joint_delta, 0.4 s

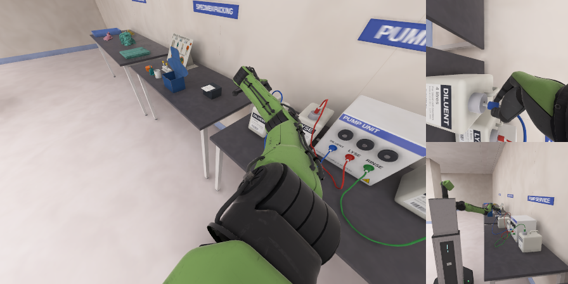R joints 24 67 66 -97 18, 310 -764 235, -69 -28 -67, 35 -94 3, 4, tips 13 34 124, 16 60 125, 6 45 63, -10 43 56. Torso joints 686. Base. Head -50 48. Camera 100 -60 640, 43 -51 -74, -77 -64 0

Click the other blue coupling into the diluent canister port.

R511503493504490496t504510497i502490497m500500500r500500500 B500500500
